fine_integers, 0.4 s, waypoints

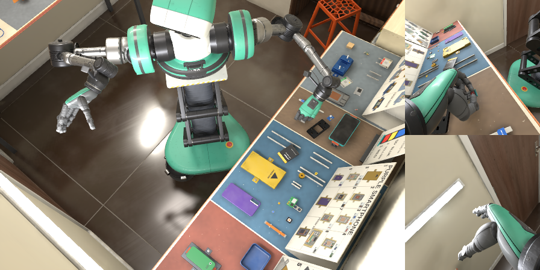R 438 -415 469, 92 -8 -38, -14 -98 -12, 96, tips 15 -12 123, 21 106 124, 4 106 125, -13 107 122, -28 104 102. L 258 440 19, -17 -18 -97, -71 70 0, 1, tips 18 -34 107, 18 -57 109, 7 -44 68, -10 -42 60, -22 -40 54. Base. Camera 1074 10 1461, -48 -1 -88, 12 99 -8
43762,-41492,46865,-25802,2826,-17354,9600,1495,-1204,12306,2111,10566,12424,395,10634,12532,-1254,10669,12162,-2814,10437,10222,25799,43964,1887,11262,-26857,1441,144,1765,-3379,10677,1835,-5663,10880,669,-4383,6779,-1011,-4160,5989,-2181,-4045,5430,0,0,0

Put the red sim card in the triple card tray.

43705,-41582,46762,-25778,2817,-17367,9600,1492,-1201,12307,2112,10563,12425,393,10632,12533,-1256,10667,12163,-2815,10435,10223,25810,43968,1891,11144,-26903,1426,562,1762,-3159,10664,1737,-6146,10888,669,-4383,6879,-1011,-4160,6089,-2147,-4044,5439,0,-1,1
